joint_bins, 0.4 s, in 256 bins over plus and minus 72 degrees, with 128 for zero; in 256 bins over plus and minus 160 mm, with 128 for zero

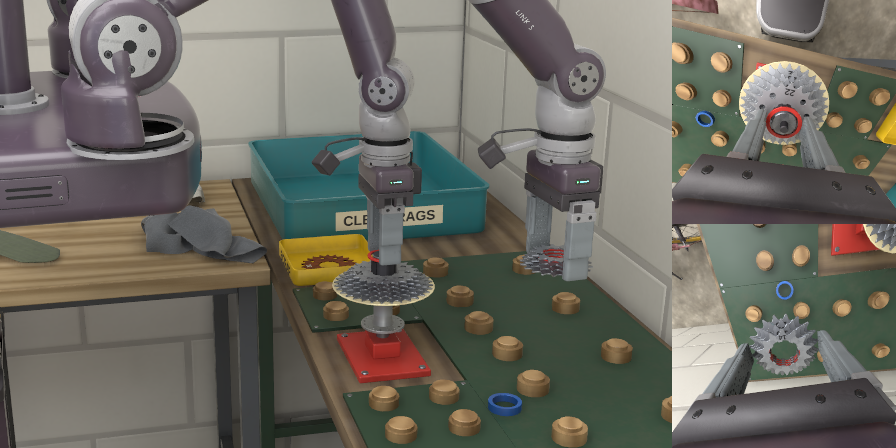R joints 1 51 23 63 0 43 -1, 559 -196 204, 0 0 -100, -1 100 0, 84. L joints -28 41 31 88 0 20 26, 408 4 157, 0 0 -100, 4 100 0, 45. Torso joints 892. Base. Camera -35 -1293 670, 26 91 -33, 96 -28 0

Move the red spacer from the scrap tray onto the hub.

128 128 128 128 128 128 128 195 128 129 128 128 128 128 128 103 128 128 128 128
